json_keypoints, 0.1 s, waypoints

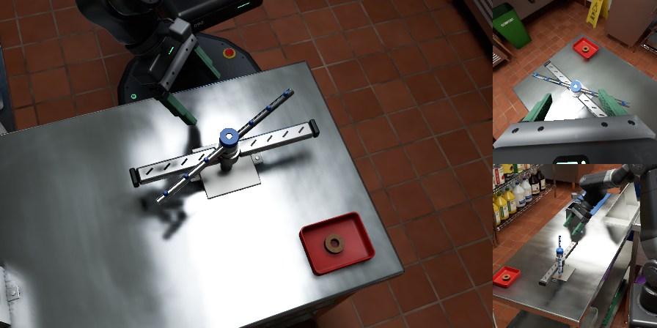R 484 -242 249, 52 38 -77, 59 -81 0, 90. Camera 894 -469 985, -32 28 -90, 52 85 8
{"arm": {"points": [422.4, -287.5, 340.8, 452.0, -197.5, 249.0, 516.7, -286.0, 248.6]}}

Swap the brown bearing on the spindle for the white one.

{"arm": {"points": [423.2, -287.0, 341.9, 451.6, -197.8, 248.9, 516.4, -286.3, 248.5]}}
